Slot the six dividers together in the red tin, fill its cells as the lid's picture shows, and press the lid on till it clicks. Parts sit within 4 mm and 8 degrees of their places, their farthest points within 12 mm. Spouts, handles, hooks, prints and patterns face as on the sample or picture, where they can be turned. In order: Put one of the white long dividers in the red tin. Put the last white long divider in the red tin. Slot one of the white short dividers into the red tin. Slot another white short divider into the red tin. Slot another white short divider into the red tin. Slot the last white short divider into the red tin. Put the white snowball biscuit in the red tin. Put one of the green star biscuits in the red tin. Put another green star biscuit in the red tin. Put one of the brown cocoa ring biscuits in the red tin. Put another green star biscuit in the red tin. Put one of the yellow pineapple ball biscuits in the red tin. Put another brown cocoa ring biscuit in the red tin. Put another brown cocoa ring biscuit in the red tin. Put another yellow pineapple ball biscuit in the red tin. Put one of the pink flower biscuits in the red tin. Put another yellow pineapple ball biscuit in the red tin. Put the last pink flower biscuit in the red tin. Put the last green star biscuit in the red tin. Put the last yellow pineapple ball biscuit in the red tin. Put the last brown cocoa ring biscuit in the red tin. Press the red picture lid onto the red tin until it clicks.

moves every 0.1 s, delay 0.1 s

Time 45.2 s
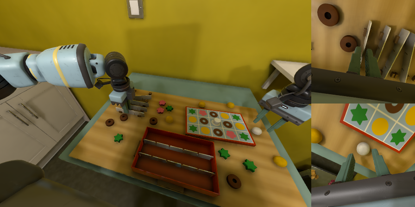C544 R603591311500600499451501587037e629535239 L468596337500600500527500596011e398533305 E515544

L500500500
L500500500500500499489
hold
hold
hold
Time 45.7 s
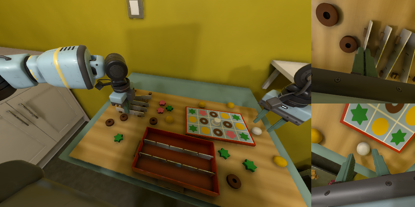C544 R603591311500600499451501587037e629535239 L468597337500600500527500596001e398533305 E515544

L500495500
L500485500
L501475497501498501500
L504469493500493500500
L508474487500488500500
